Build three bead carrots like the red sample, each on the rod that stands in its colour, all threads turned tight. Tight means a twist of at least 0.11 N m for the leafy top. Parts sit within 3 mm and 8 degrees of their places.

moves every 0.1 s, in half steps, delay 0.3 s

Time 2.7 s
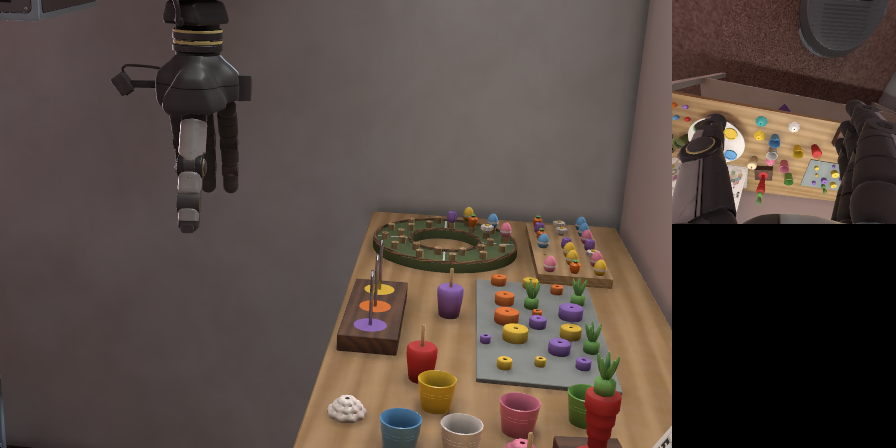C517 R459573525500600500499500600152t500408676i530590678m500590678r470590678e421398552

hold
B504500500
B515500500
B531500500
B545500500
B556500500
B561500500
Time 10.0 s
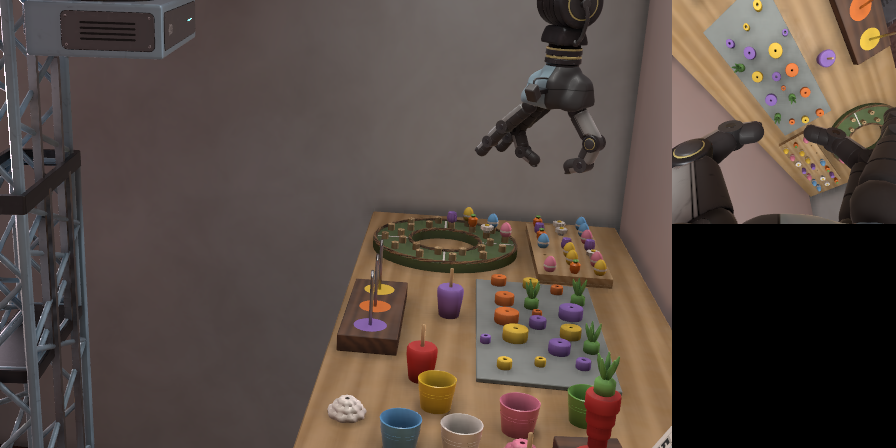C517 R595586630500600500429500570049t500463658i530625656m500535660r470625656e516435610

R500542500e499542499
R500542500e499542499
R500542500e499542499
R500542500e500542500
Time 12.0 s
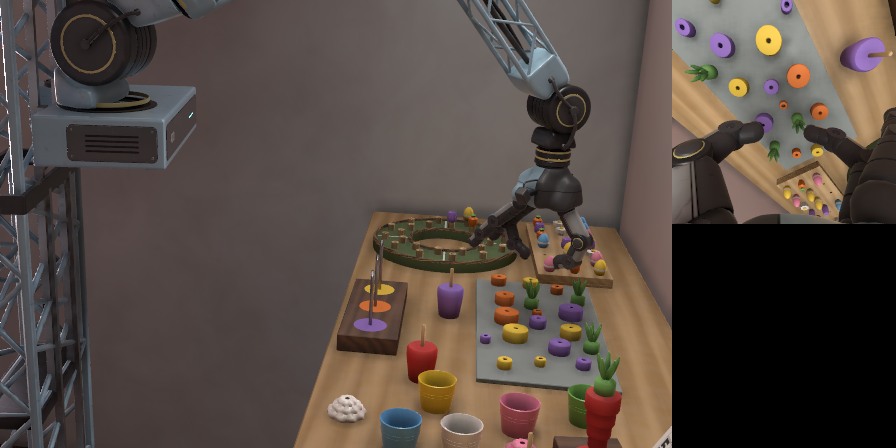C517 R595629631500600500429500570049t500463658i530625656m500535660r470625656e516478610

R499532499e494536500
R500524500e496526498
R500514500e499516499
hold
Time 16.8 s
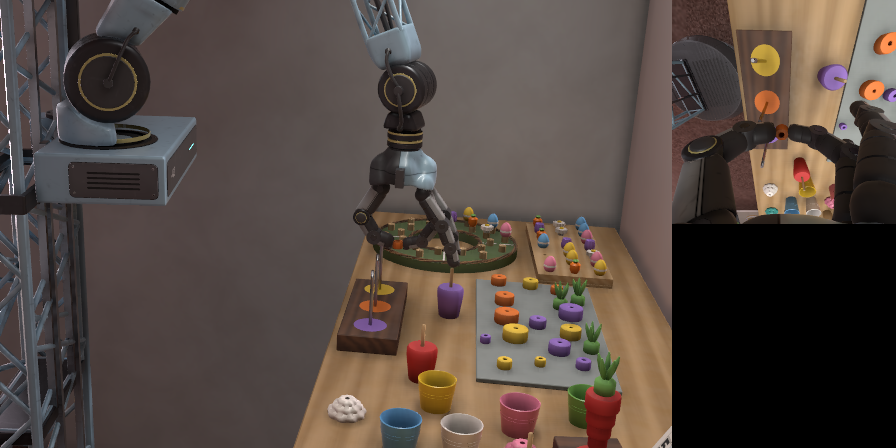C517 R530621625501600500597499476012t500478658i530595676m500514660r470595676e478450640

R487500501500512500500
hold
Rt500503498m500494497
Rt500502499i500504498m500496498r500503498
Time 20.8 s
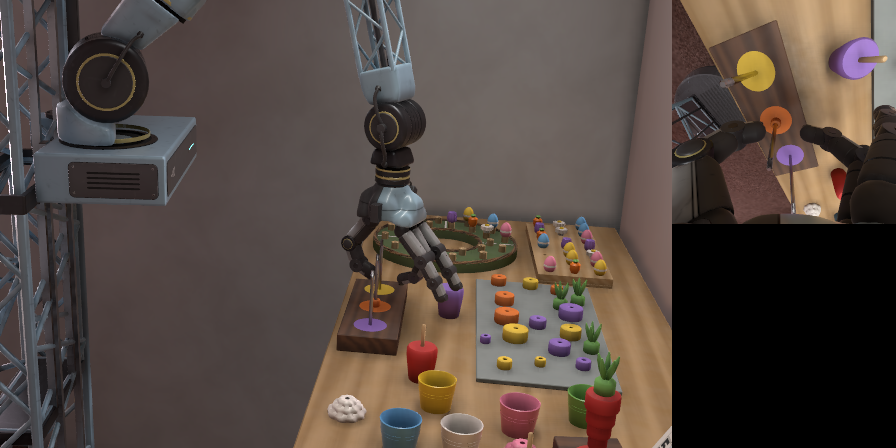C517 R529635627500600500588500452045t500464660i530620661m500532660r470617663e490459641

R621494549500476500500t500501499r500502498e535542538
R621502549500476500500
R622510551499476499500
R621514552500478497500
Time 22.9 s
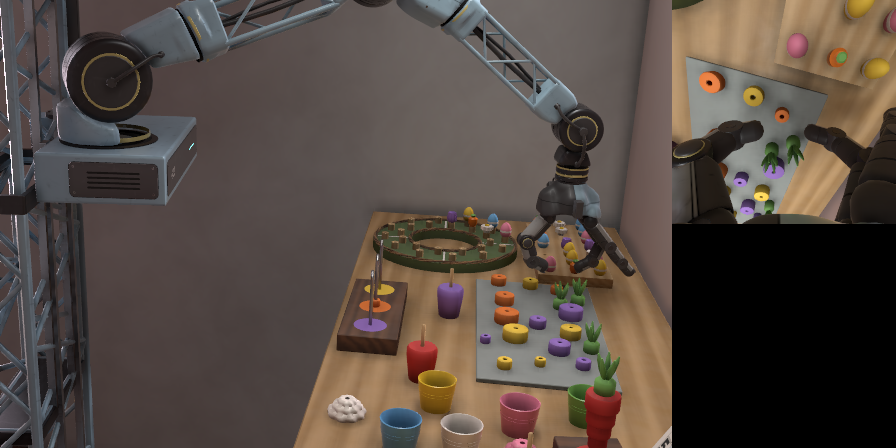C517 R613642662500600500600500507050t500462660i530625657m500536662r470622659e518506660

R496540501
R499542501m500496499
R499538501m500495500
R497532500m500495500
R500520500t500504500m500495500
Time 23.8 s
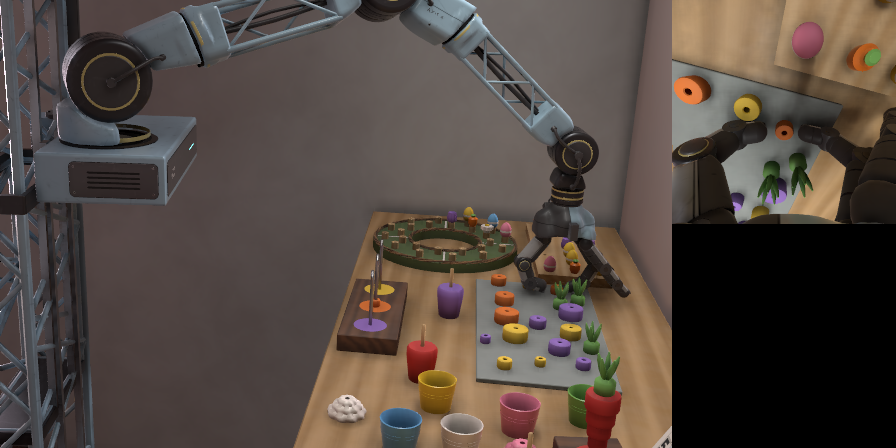C517 R612653662500600500600500507036t500468658i530625657m500527660r470622659e521513661

Rt500503500m500495500
Rt500504499m500495500
Rt500504499m500495500
Rt500500499i500499501m500498499r500502498
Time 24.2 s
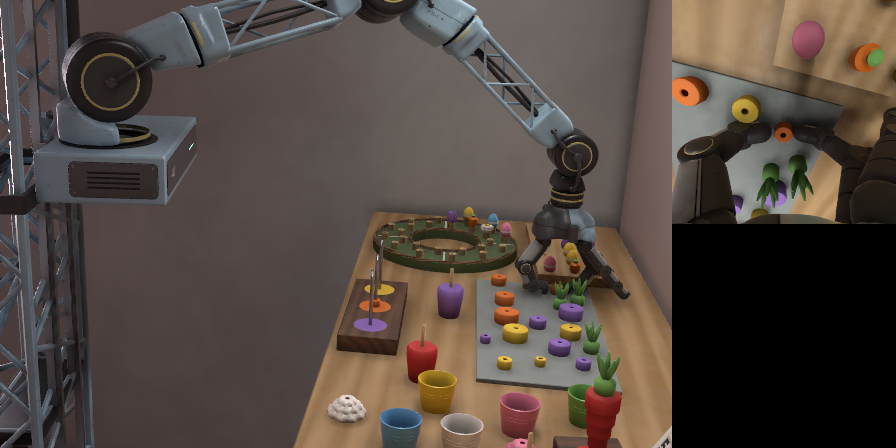C517 R612654663500600500600500507025t500473658i530625657m500521660r470622659e521513661

Rt500502498i500496504m500496497r500500499
Rt500503498i500493506m500493496r500496504
R500496500t500504498i500493506m500493496r500493506
R499490499t500505499i500492506m500492497r500493506
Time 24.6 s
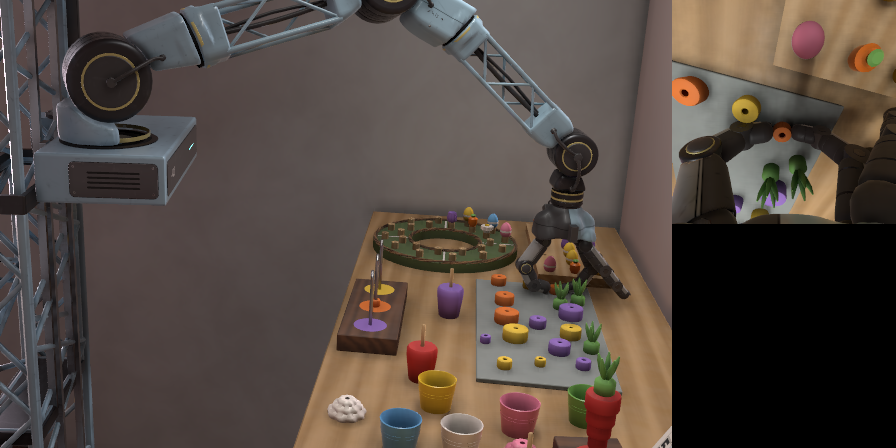C517 R612654663500600500600500507020t500475658i530625657m500518661r470622659e521513661

R496476498i500492506r500493505
R490460495500502500500t500505498i500492506r500494504
R478438491500506500500i500492505
R461422484500510500500i500492505
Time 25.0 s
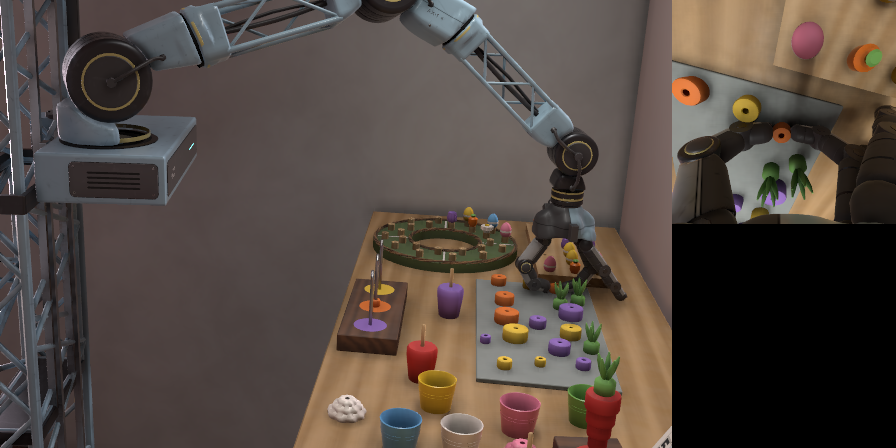C517 R612653663500600500600500507019t500475657i530618663m500517659r470616664e521513660

R439418475500514500500i500493504r500502498
R419426465500518503500i500493504
R403440459500520503500e441402500
R393450454499522501500i500495503m500492496
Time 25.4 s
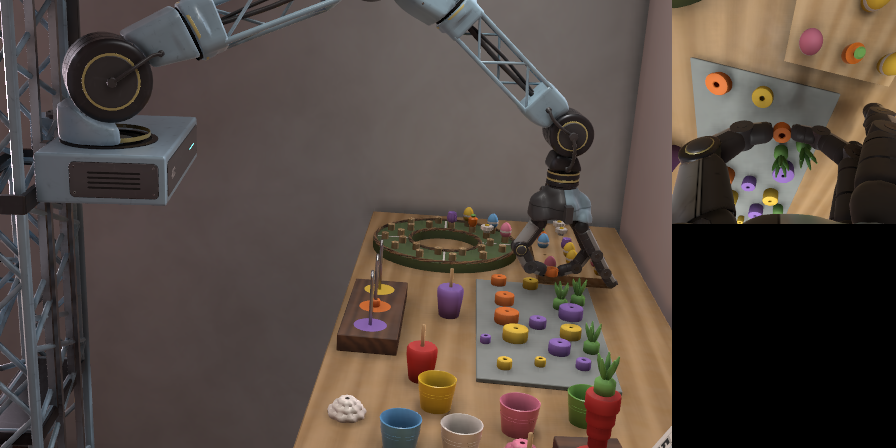C517 R608642661501600500600499503019t500475658i530607670m500517660r470605672e516501660

R385460454499522501500
R383468449500522503500
R382476448500522503500
R381478449500522503500
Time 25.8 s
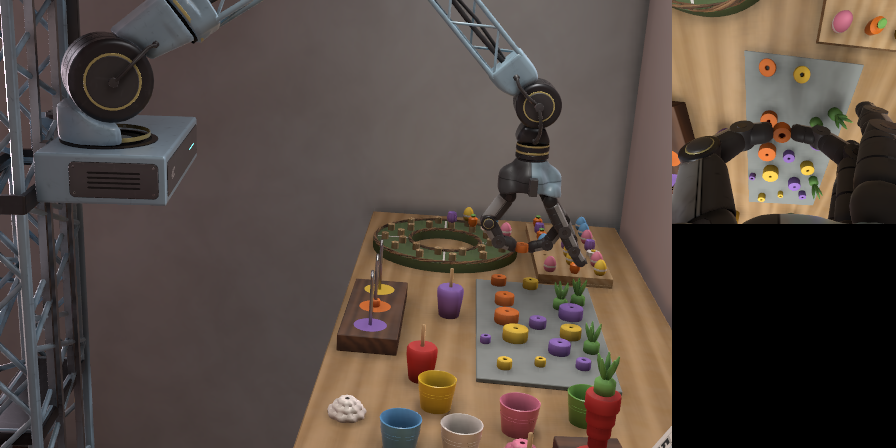C517 R589629653501600500599499489019t500475657i530600674m500517660r470602674e504481660

R379480451500522503500
R381482449500524503500
R382486448497524503500
R383490449497522503500e448456485
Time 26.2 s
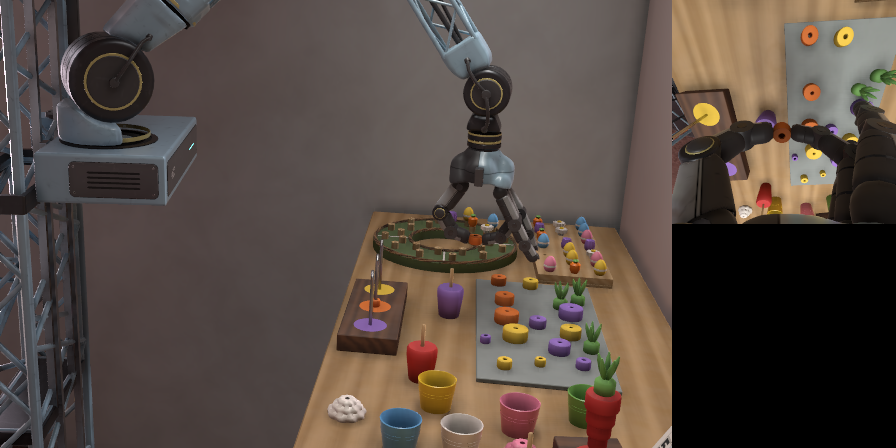C517 R565623643501600501597499474019t500475657i530599675m500517660r470602674e492465655

R390494454500520503500e456462481
R401496457500518503500
R425498465500514503500
R444500478499510501500
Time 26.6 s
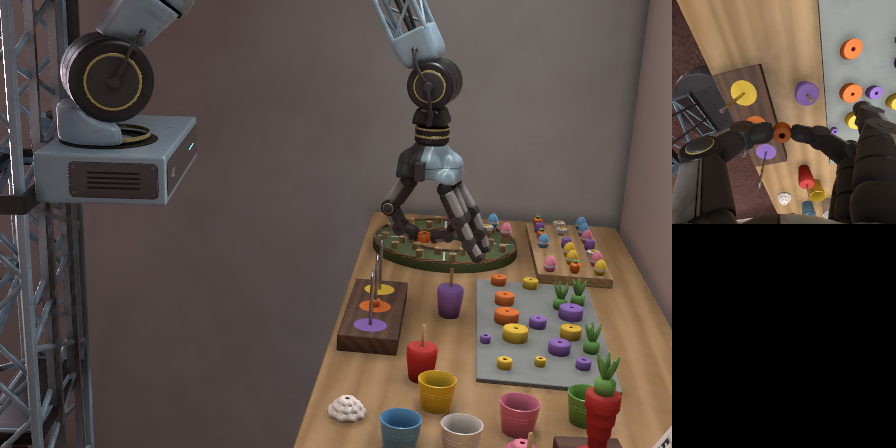C517 R544620634501600500592499460019t500475657i530598675m500517660r470602674e481453650

R469502487
R486502494
R497502497
hold
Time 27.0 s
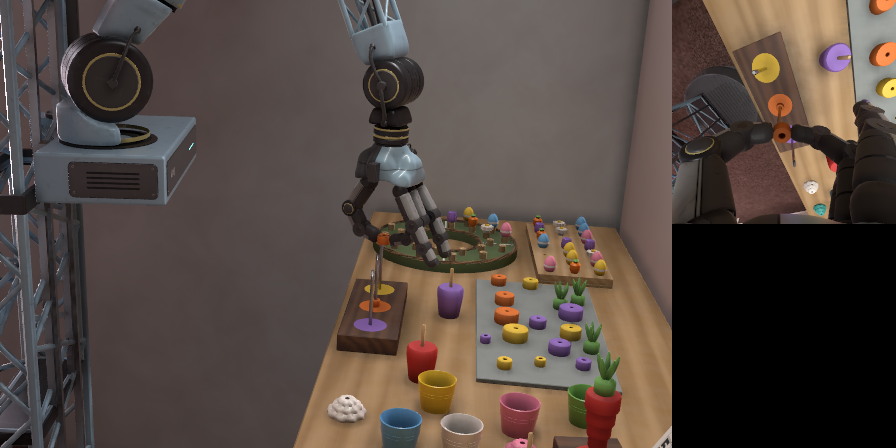C517 R525620626501600500586500449019t500475657i530598675m500517660r470602674e474448646

hold
hold
hold
R500504500
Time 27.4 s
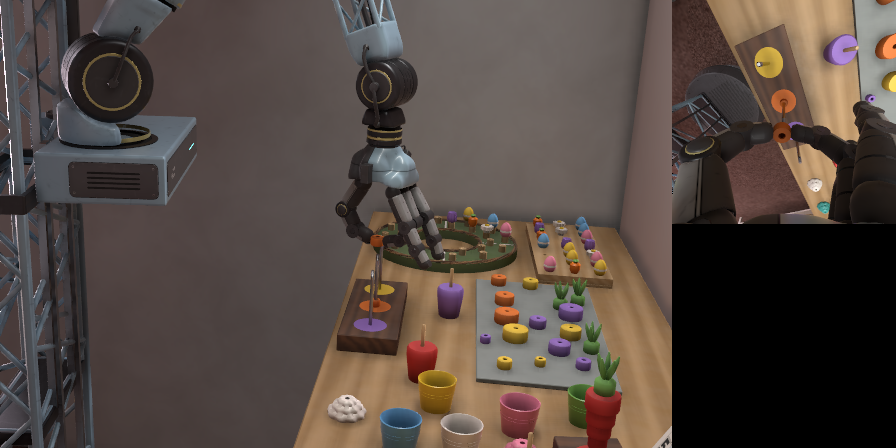C517 R523620626500600500586500449019t500475657i530598675m500517660r470602674e474448645

R501508499
R503514497
R503520497
R501528499
R500538500
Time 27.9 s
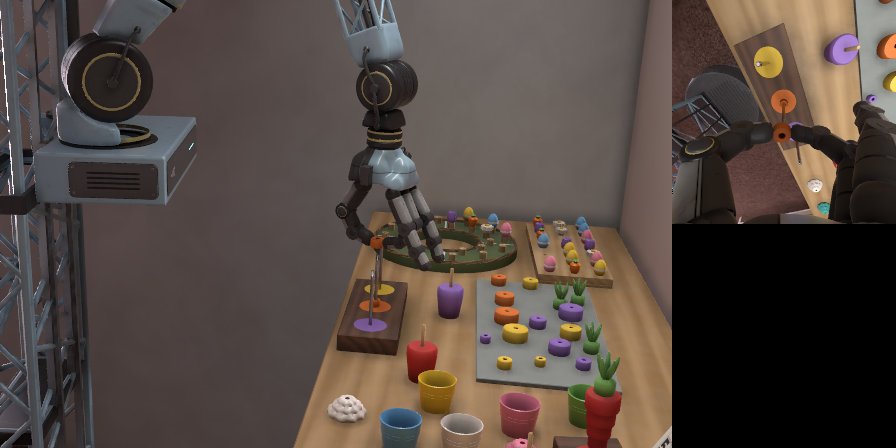C517 R523621626500600500586500449019t500475657i530598675m500517660r470602674e475448645

R500552500
R500564500
R500570500
R500568500
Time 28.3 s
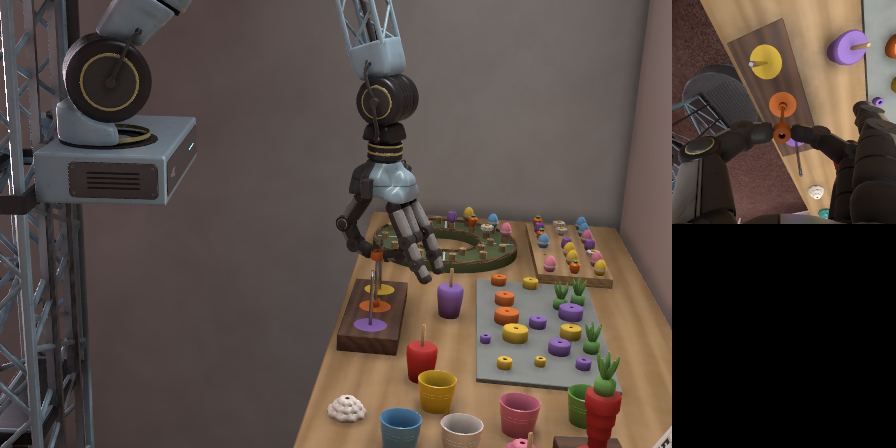C517 R523628625500600500586500449019t500475657i530598675m500517660r470602674e480452644

R500552500
R500534500
R499516501
hold
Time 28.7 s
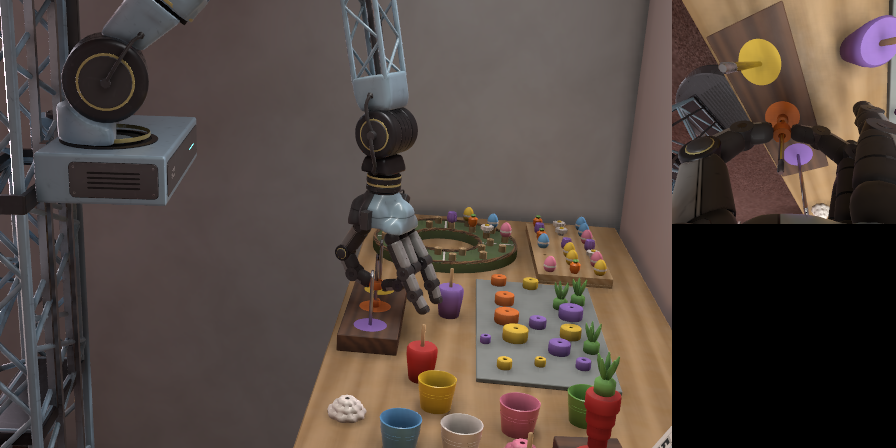C517 R523642625500600499586500449019t500475657i530598675m500517660r470602674e492461640

hold
hold
Rt500502500m500495498r500503498
R500500500t500500499m500499500r500501500
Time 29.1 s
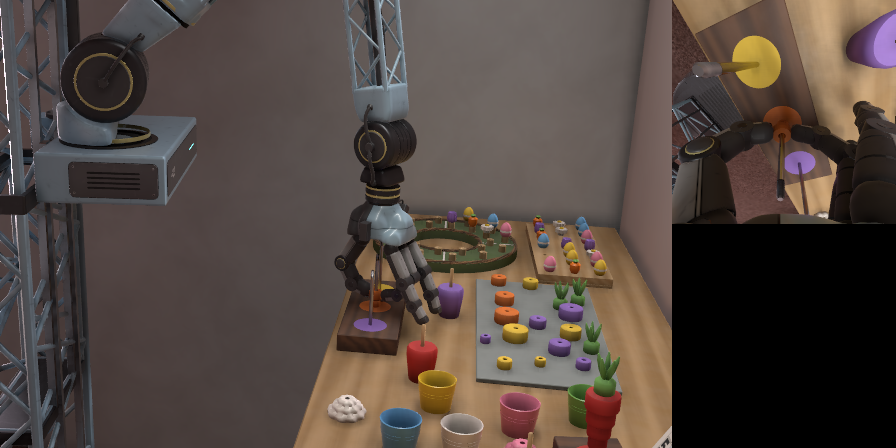C517 R523645625500600500586500449019t500475657i530598675m500517660r470602674e496464637

R500502500t500499500m500501500
hold
R499498499t500499500m500501500
R499490499t500498500i500502499m500502500
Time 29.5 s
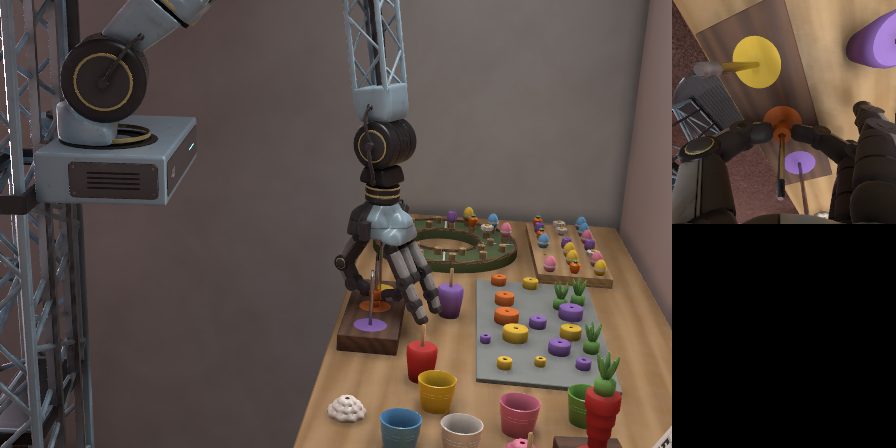C517 R523645625500600500586500449020t500475658i530598675m500518660r470601674e496464637

R500474500t500494501i500506497m500507500r500505497
R503456503t500491500i500514491m500511499r500513491
R510432508500502500500t500490501i500518488m500512500r500511493
R519418515t500490506i500516488m500512503r500514490
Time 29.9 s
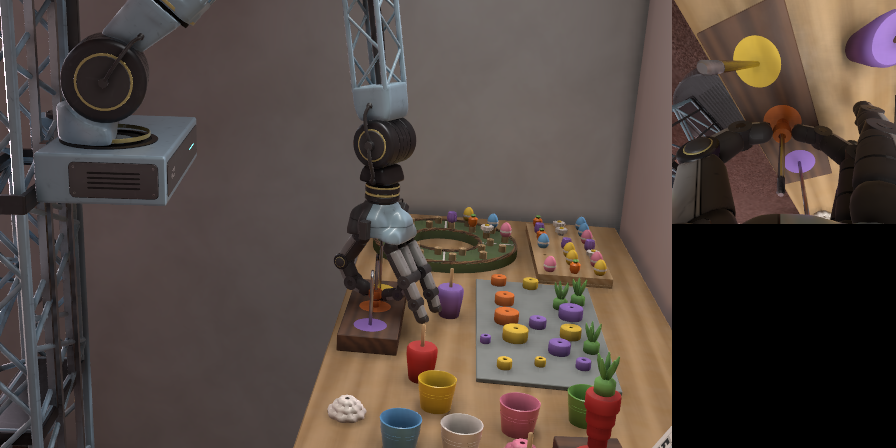C517 R523644625500600500586500449024t500473658i530599675m500520660r470602674e495463637

R540418529500506500500t500491509i500513490m500510507r500512491
R556432544500510500500t500495506i500508493r500509492
R578458559499514501500t500498501
R592486571499514501500i500502498r500504497
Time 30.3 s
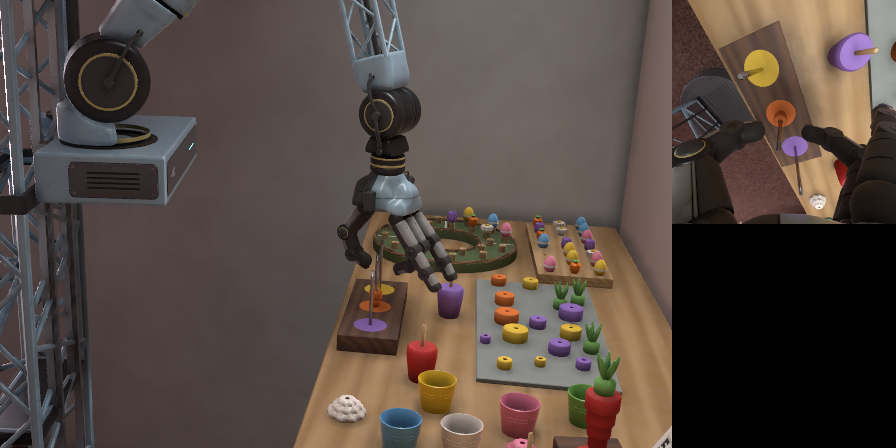C517 R526630627501600500585500448048t500462661i530618663m500534662r470616664e485455643

R601510578499516501500e533552575
R603524580500516500500i500501499e542562573
R603534580501516499500e547570566
R603540580501516499500
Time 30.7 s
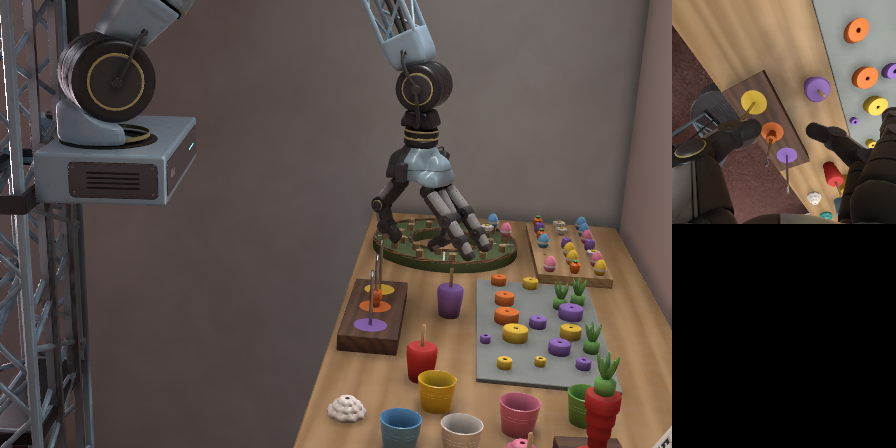C517 R542623640500600500580500440057t500459665i530624658m500539667r470624657e481455656

R603544577501518499500
R600546574500518497500
R590548569500516497500t500500501
R581546562500512497500
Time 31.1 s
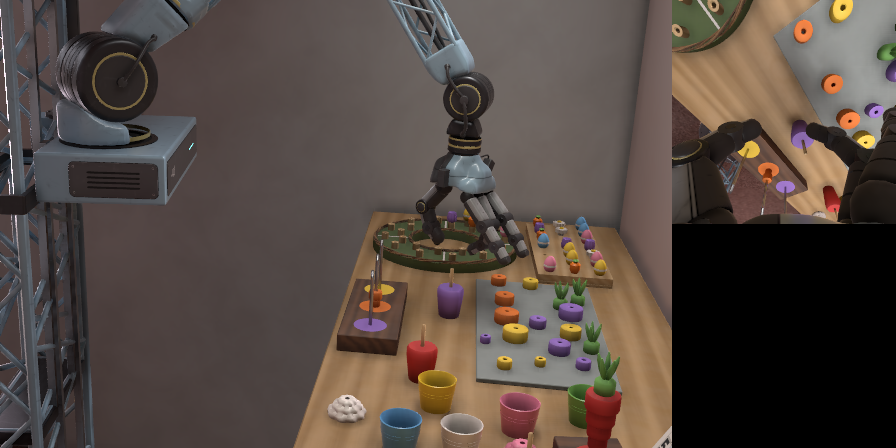C517 R563629656499600500572501431056t500459664i530624657m500539667r470625657e490469671

R563536545501510499500
R545526532503508497500
R525516518
R510510508
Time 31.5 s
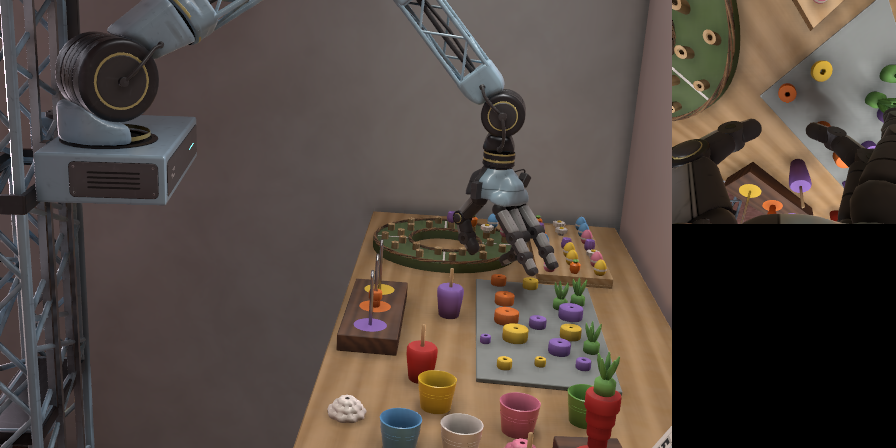C517 R579638668499600499565500424057t500459664i530624657m500539667r470625657e499487680

R504502502
hold
hold
hold
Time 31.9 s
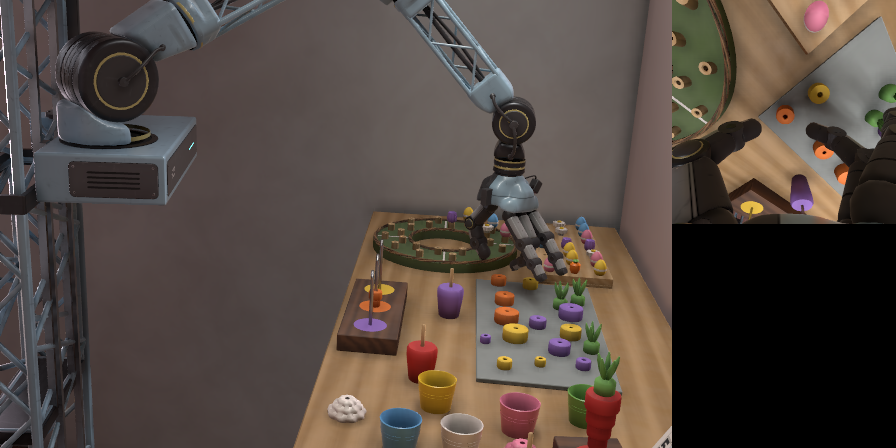C517 R586642673499600500562500422057t500459665i530624657m500539667r470625657e502493682

hold
R501512499t500504494m500497495
R501526499t500505493m500495493
R503538500m500495494
R503542500t500502497m500496497
R500540500t500501499m500496499
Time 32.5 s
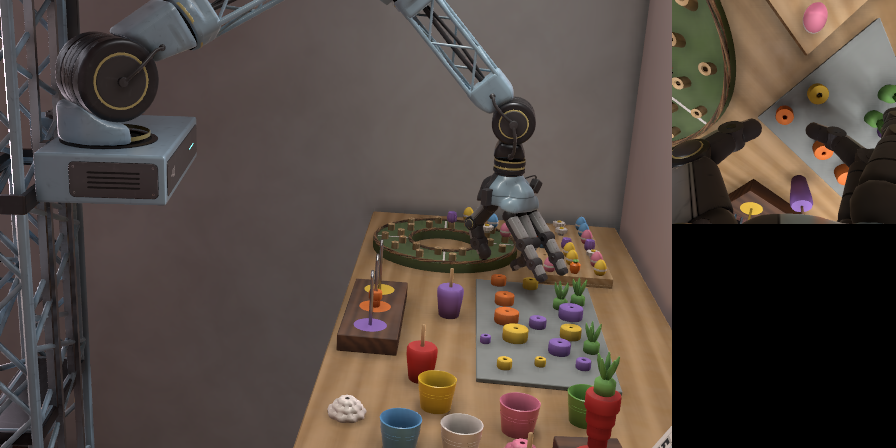C517 R586642673500600500562500422055t500460664i530624657m500538666r470625657e502493682

R499534499t500501500m500495500
R500520500t500502501m500495500
R500510500t500503501m500495500
Rm500495500
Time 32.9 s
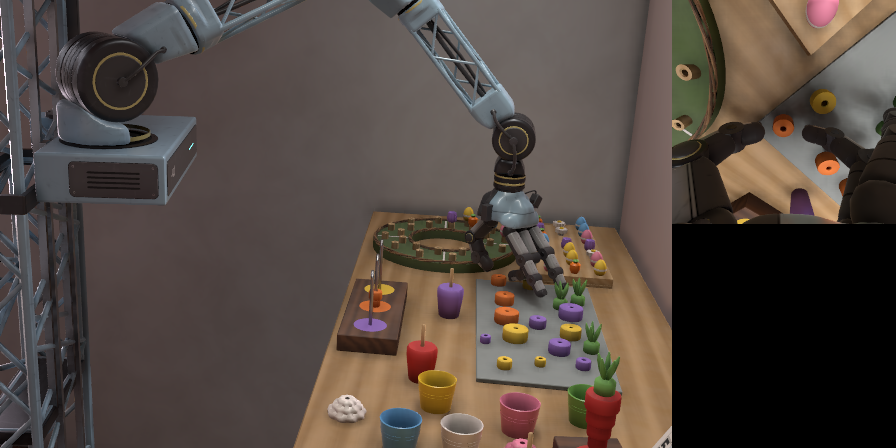C517 R586650673500600500562500422044t500464657i530624657m500532660r470625657e505499682

Rt500505500m500495500
Rt500506500m500495500
Rm500495500
Rt500504500m500495500
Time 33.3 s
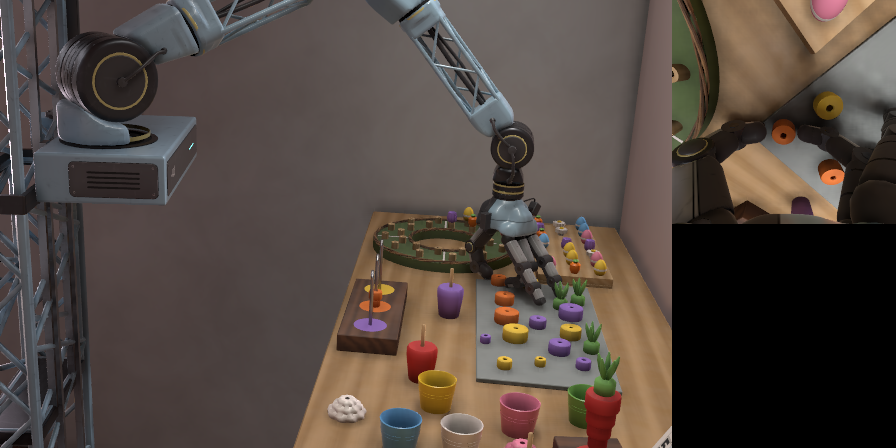C517 R586653673500600500562500422036t500467658i530624657m500526660r470625657e506501681

Rt500499500m500500501
Rt500500499i500499501m500498499r500498501
R500500500t500502498i500495504m500495497r500495504
Rt500504498i500493506m500493496r500493506
R500496500i500492506r500492506
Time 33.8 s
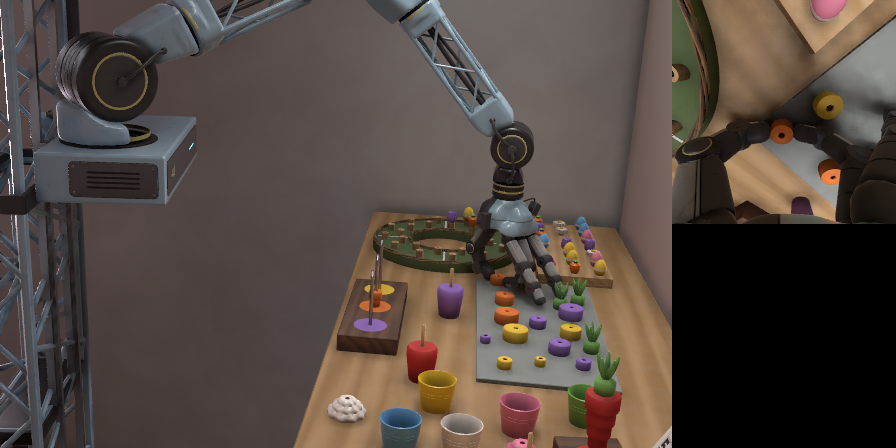C517 R586653673500600500562500422027t500471658i530624657m500522660r470625657e506501681

R500492500t500506499i500492506m500493498r500492506
R497478497i500492506r500492506e488488508
R493462495i500492505m500493498r500492505e481474506
R481444488500496500500i500492505m500492497r500492505e475452496
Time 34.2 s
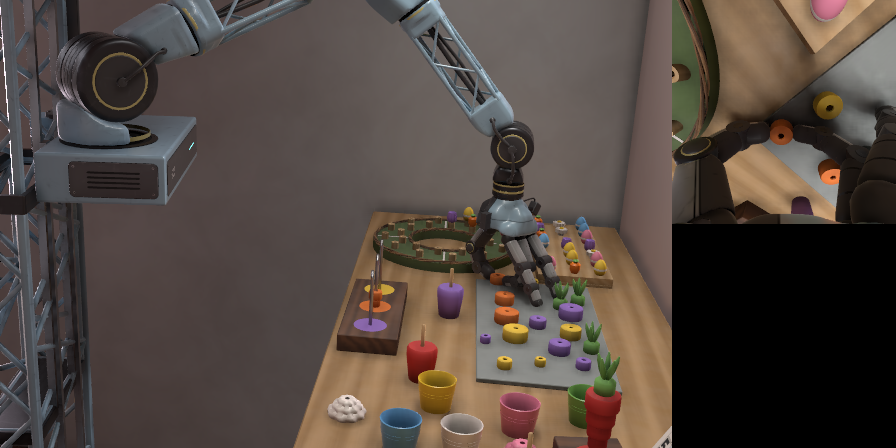C517 R586653673500600500562500422025t500471657i530617663m500520659r470617663e506501681

R467434473499494501500i500492505r500492505
R448432458499492501500i500492505r500492505
R432436449500488500500i500492504r500492505
R418448440500486500500i500492504r500493504
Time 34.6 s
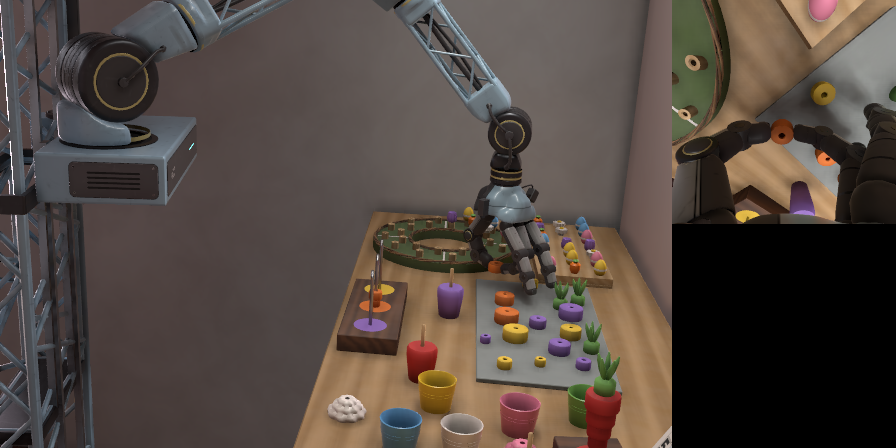C517 R584645671500600500564500423024t500473658i530608669m500520660r470607670e503495682

R410456431499486501500i500493503
R406464429499486501500
R404466431500484503500
R404470428500484503500
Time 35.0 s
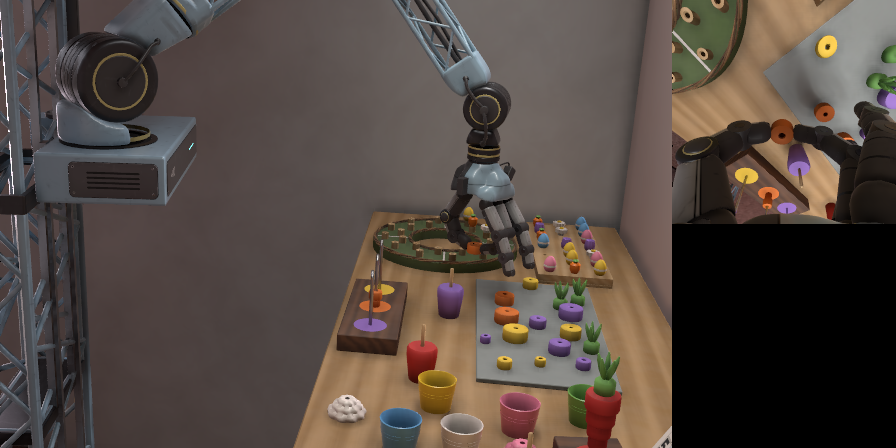C517 R569633660501600500570500428024t500473658i530598674m500520660r470598675e495478675

R404472428500484503500
R404472428499486501500
R404474428499486501500
R411478432500486503500e461456452
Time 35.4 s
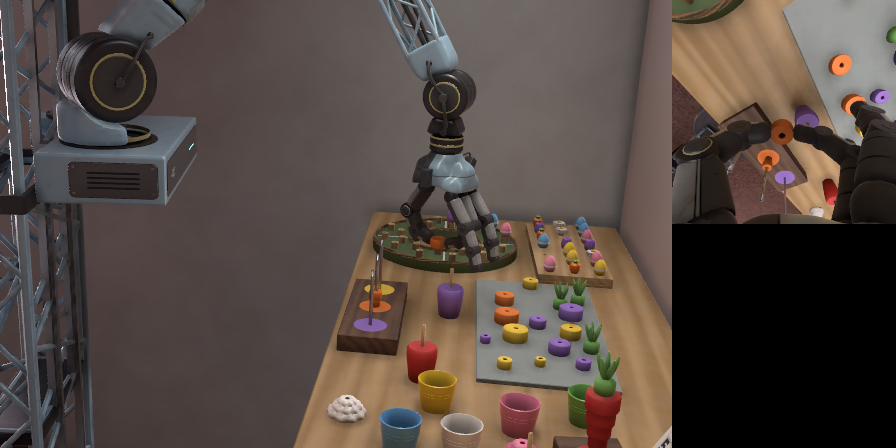C517 R550626646501600500577500436024t500473658i530595676m500520660r470597676e487463664

R421484440500486503500
R438490453499490501500
R456494467499494501500
R477498481
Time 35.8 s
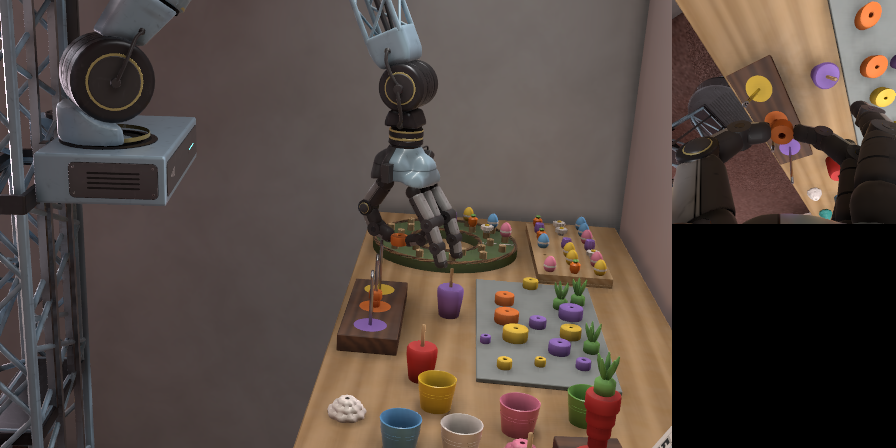C517 R531621632501600500583500445024t500473658i530595676m500520660r470597676e478452652

R491500490
hold
R499500499
hold
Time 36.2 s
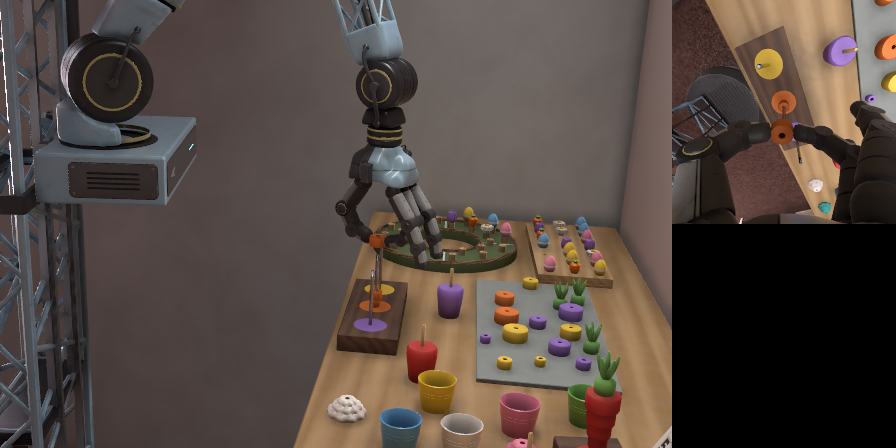C517 R523620626500600500585500448024t500473658i530595676m500520660r470597676e474448646

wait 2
R500504500
R501508499
R503516497
R502524496
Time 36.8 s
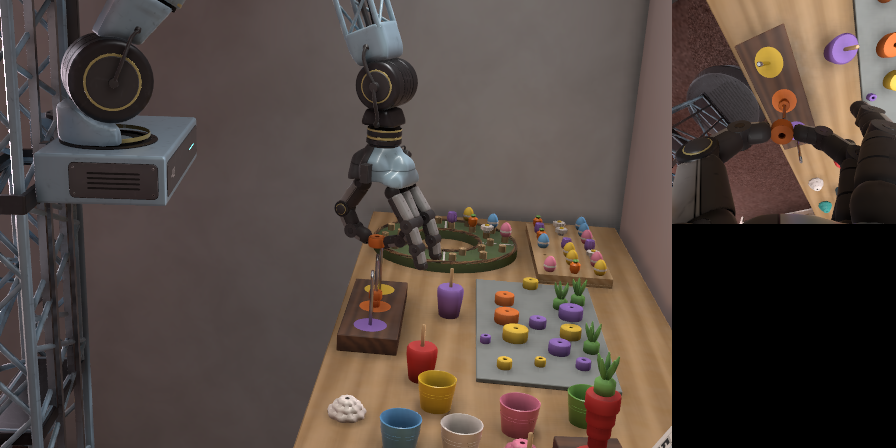C517 R523620626500600500585500448024t500473658i530595676m500520660r470597676e474448646

R500538497
R500550500
R500564500
R500568500
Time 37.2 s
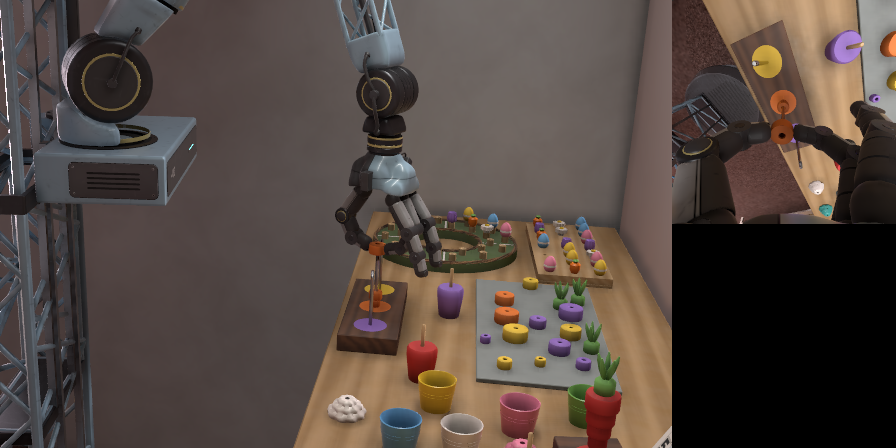C517 R523623625500600500585500448024t500473658i530595676m500520660r470597676e477450646

R500556500
R500536500
R500516500
hold
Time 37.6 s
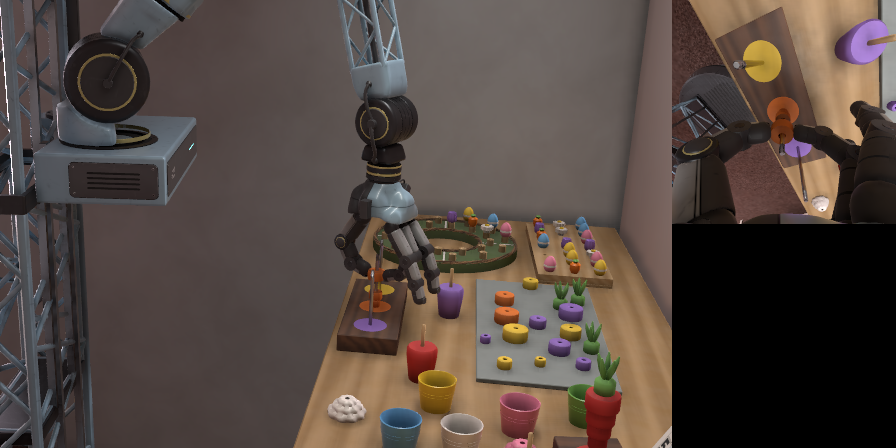C517 R523637625499600499585500448024t500473658i530595676m500520660r470597676e488457642

hold
hold
Rt500502499m500495498
R500502500t500501500m500499500
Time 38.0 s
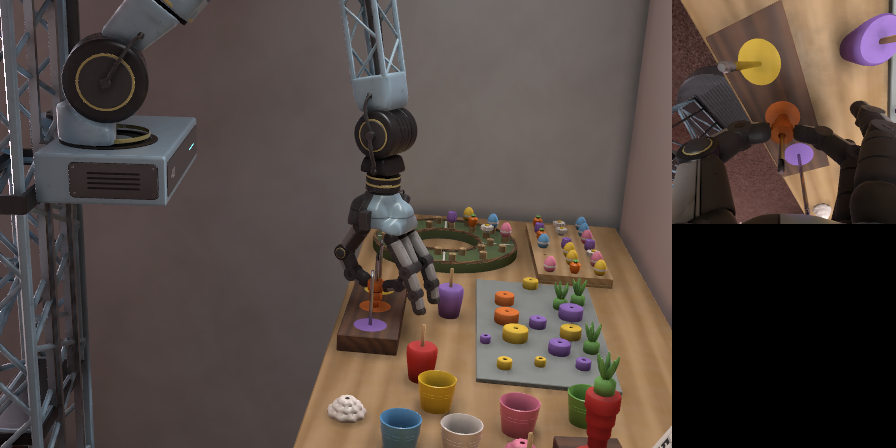C517 R523640625500600500585500448024t500473658i530595676m500520660r470597676e492461640

Rt500499500m500501500
Rt500499500
R500498500t500499500m500501500
R500492500t500498500i500502499m500501500r500502499
R500476500500498500500t500494500i500504498m500506499r500503498
